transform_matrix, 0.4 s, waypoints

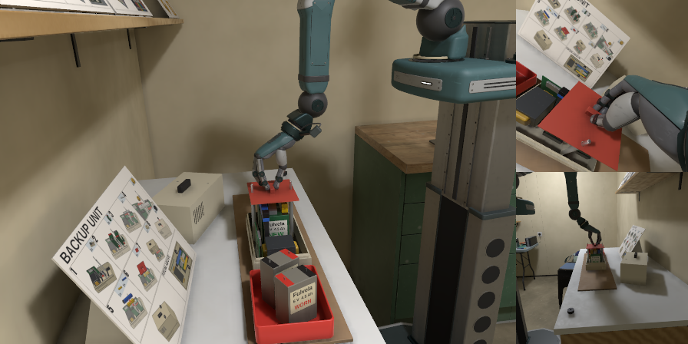R 536 24 177, 6 13 -99, 99 -16 4, 8, tips 16 33 124, 22 55 126, 5 57 125. Camera 785 1007 587, -20 -92 -35, -97 23 -5
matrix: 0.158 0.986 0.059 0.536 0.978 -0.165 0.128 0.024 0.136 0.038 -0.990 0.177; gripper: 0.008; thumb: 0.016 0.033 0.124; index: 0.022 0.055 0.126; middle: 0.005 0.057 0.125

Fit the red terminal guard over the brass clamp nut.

matrix: 0.158 0.986 0.059 0.536 0.978 -0.164 0.128 0.024 0.136 0.038 -0.990 0.167; gripper: 0.000; thumb: 0.018 0.044 0.121; index: 0.020 0.048 0.123; middle: 0.005 0.054 0.124
